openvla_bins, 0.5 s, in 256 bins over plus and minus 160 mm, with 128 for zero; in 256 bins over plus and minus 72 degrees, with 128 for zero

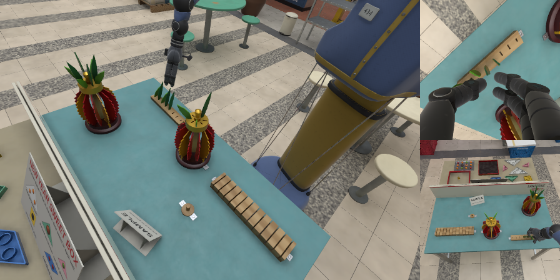R -209 -308 1077, -28 80 54, 3 57 -82, 12, tips 0 -18 177, 15 17 178, -15 16 178. Base. Camera 813, 13 -64 -76

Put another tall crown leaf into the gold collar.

125 133 133 128 128 128 20 128 128 128 128 128 128 128 128 128 128 128 128
